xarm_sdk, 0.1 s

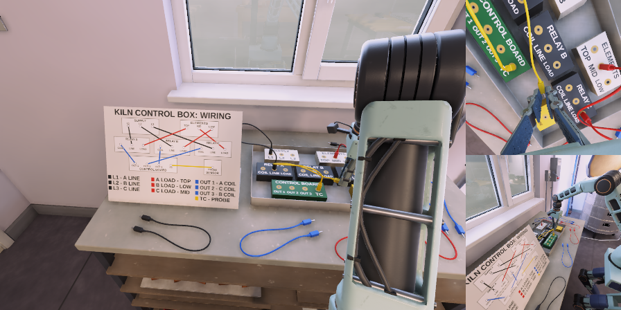R 554 -171 64, 3 -1 -100, 97 -25 3, 11. Base. Camera 5 142 588, 77 6 -63, 8 -100 0
arm.set_servo_cartesian([553.6, -170.9, 63.7, 178.0, 0.2, 75.4])
arm.set_gripper_position(67)
base.move(0.0, 0.0, 0.0)

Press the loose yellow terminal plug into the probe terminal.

arm.set_servo_cartesian([561.2, -179.5, 76.0, 178.3, 1.8, 77.9])
arm.set_gripper_position(0)
base.move(-0.2, -0.2, 0.0)
